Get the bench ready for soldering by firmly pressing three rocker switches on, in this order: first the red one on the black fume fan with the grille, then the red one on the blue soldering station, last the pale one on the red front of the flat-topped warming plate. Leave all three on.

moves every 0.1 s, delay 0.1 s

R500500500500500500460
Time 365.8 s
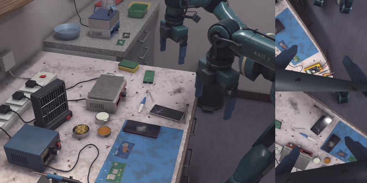C534 R530641510500600500549500413110e576604567 L550634424500600500549500413110e607591377

R499507500499504501460
R497519500497511503460
R495527500495516504460
R493530500494518505460
R492529499495518505460e501528509
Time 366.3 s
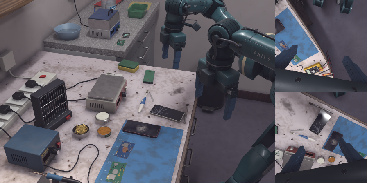C534 R529651510494600494530496405071e575616571 L550634424500600500549500413110e607591377

R491528498495518506460e508510506
R490526498495518506464
R489524498495518505500
R487523497495518505500
R485521497495518506500
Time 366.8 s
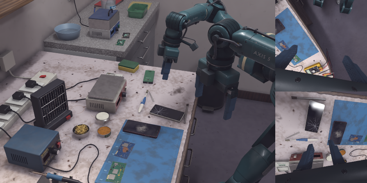C534 R523664508482598489499488401027e579618574 L550634424500600500549500413110e607591377

R483519497494518506500
R482518496494518505500
R481517495495518505500
R480515495495518505500
R478513495494518506500
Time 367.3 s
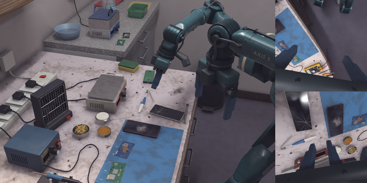C534 R515673506470595487471479407026e577619573 L550634424500600500549500413110e607591377

R476511495495518506500
R475510494495518505500
R474509494495518505500
R473507494494518506500
R472506493494518506500
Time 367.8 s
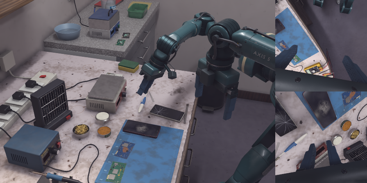C534 R500679503456589490443464426026e567635570 L550634424500600500549500413110e607591377

R471504492495518505500
R470503492495519505500
R469503492495518506500
R469504493495518506500
R469504494495518505500
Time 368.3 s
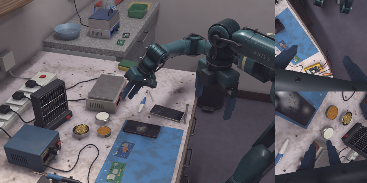C534 R484681499446584498427452452026e556655558 L550634424500600500549500413110e607591377

R470504495495518505500
R470505496495518506500
R470506497495518506500
R470506497495518506500
R471506498495518506500
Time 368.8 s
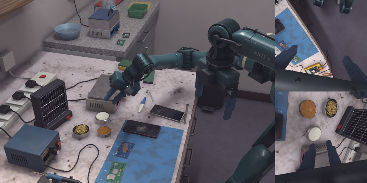C534 R468683497440579509421442483026e549663544 L550634424500600500549500413110e607591377

R471506499494518506500
R471507500494518505500
R471508501495518505500e488498477
R471508502495518506500e487491480
R471508504495518506500e487487481
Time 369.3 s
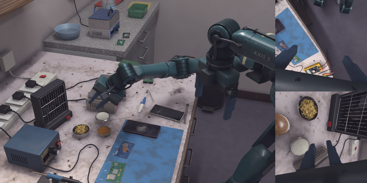C534 R452687497438575522426434515026e542664532 L550634424500600500549500413110e607591377

R471509504495518506500e487486478
R472510504495517506500e487486476
R474510505495516505500e488488473
R481507504496512504500e492491479
hold
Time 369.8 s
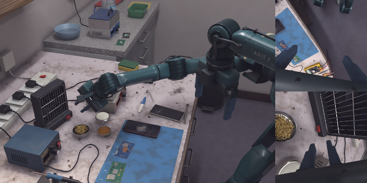C534 R439692498440572534440431541026e536658519 L550635423500600500549500413110e607591377

hold
R500500501
hold
hold
R495506500
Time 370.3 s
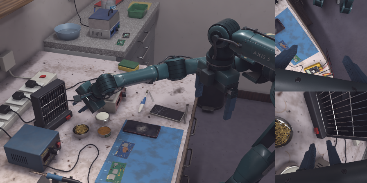C534 R438692499439572534441431541026e536657519 L550634424500600500549500413110e607591377

R488514501500501499500e496495483
R483519503e495491477
R481518507e496490476
R485515509e498492479
R490512507e499495482
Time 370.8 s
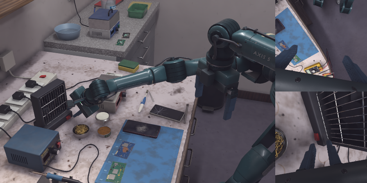C534 R430700501440572535441431542026e534654508 L550634424500600500549500413110e607591377

R495510503e500498488
R498510501e501500493
R499507500e501501497
Re501500499
hold
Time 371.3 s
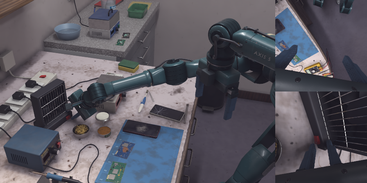C534 R429703502440572535441431542027e533653504 L550634423500600500549500413110e607592377

hold
R500504501499500500486
hold
hold
hold
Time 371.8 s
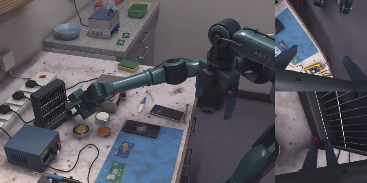C534 R429702502439571535442430541016e533653505 L550634423500600500549500413110e607592377

hold
R501508500499500498500
hold
hold
hold
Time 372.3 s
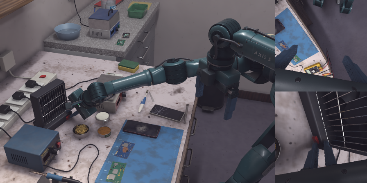C534 R429702502439571535442430541015e533653505 L550634423500600500549500413110e607592377

hold
hold
hold
hold
hold
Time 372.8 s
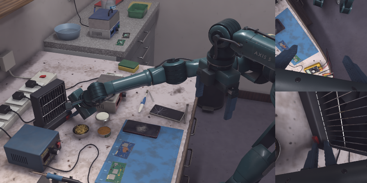C534 R429702502439571535442430541015e533653505 L550634423500600500549500413110e607592377

hold
hold
hold
hold
hold
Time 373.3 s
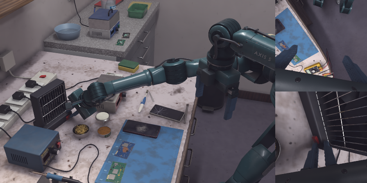C534 R429702502439571535442430541015e533653505 L550634423500600500549500413110e607592377

hold
hold
hold
hold
hold
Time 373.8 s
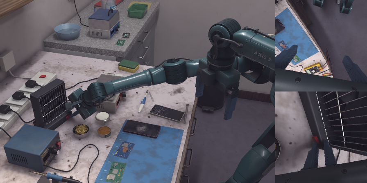C534 R429702502439571535442430541015e533653505 L550634423500600500549500413110e607592377

hold
hold
hold
hold
hold
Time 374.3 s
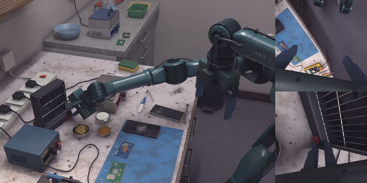C534 R429702502439571535442430541015e533653505 L550634423500600500549500413110e607592377

hold
hold
hold
hold
hold
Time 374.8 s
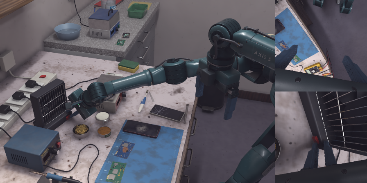C534 R429702502439571535442430541015e533653505 L550634423500600500549500413110e607592377

hold
hold
hold
hold
hold
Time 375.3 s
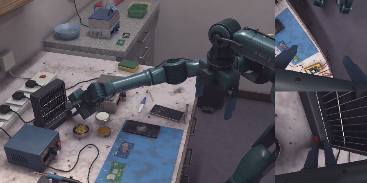C534 R429702502439571535442430541015e533653505 L550634423500600500549500413110e607592377

hold
hold
hold
hold
hold
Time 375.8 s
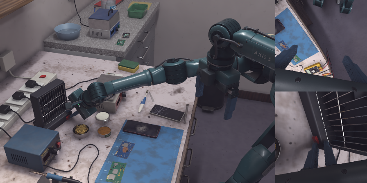C534 R429702502439571535442430541015e533653505 L550634423500600500549500413110e607592377

hold
hold
hold
hold
hold
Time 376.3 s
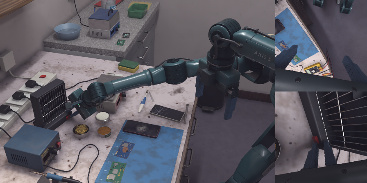C534 R429702502439571535442430541015e533653505 L550634423500600500549500413110e607592377

hold
hold
hold
hold
hold
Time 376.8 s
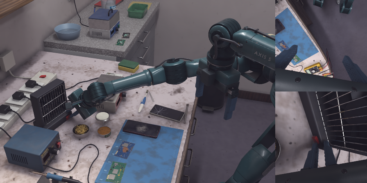C534 R429702502439571535442430541015e533653505 L550634423500600500549500413110e607592377

hold
hold
R504496497499500499512
R507486492499499499500
R507478480500494500500
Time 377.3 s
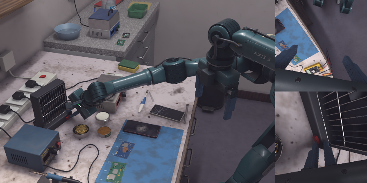C534 R430700501439572534441431541023e533652509 L549635424500600500549500413110e607592377

R507477466501488501500
R507480456502484501500
R507482452502482501500
R507482449502481502500
R507484449502481502500
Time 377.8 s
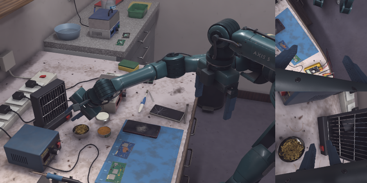C534 R434689478430569518434428521027e533651513 L550634424500600500549500413110e607592377

R508490450502481501500
R508496451501482501500
R506503458501484501500
R505508469501488501500
R503507483501493501500
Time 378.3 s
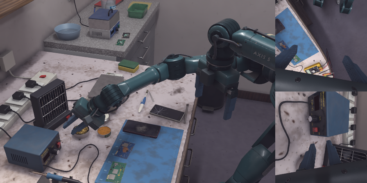C534 R438687456426568499432426499027e533651509 L550634424500600500549500413110e607592377

hold
hold
hold
hold
hold
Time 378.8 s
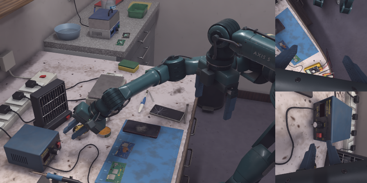C534 R438688454426567497433426497027e533651508 L550634424500600500549500413110e607592377

R499500501
hold
hold
hold
hold
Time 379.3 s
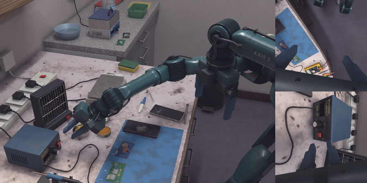C534 R438688454426567497433426497027e533651508 L550634424500600500549500413110e607592377

hold
hold
hold
hold
hold
